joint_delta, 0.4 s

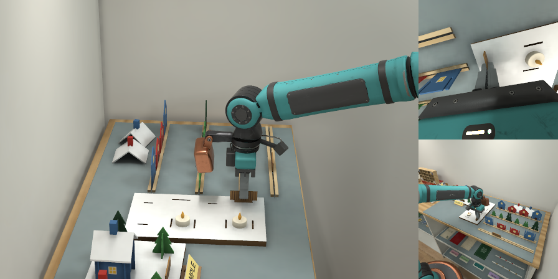R joints 33 -5 115 0 70 -18, 501 -287 49, 0 0 -100, 26 97 0, 2. Base. Camera 916 1109 893, -21 -88 -44, -98 22 2

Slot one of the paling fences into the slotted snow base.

R503501503503495497498 B500500500
